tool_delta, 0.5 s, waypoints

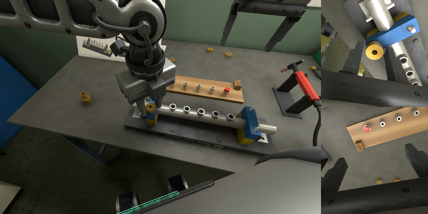R 220 172 333, 3 99 10, -96 0 29, 99. L -26 279 207, 0 100 0, 83 0 56, 36. Base. Head -17 54. Camera 388, 0 80 59, 100 0 0

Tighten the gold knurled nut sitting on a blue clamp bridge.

L500501500500500415464 B500500500 E500500
